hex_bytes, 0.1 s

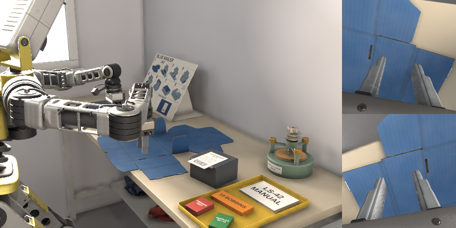R -103 535 1280, -3 100 8, -39 -9 91, 40. L -241 536 1598, 4 100 -7, -40 8 91, 40. Base. Camera 612, 0 31 95, 100 0 0

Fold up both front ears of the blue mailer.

8AA7FC8C58167FE805A1B8A38008CA800800800A22800800800
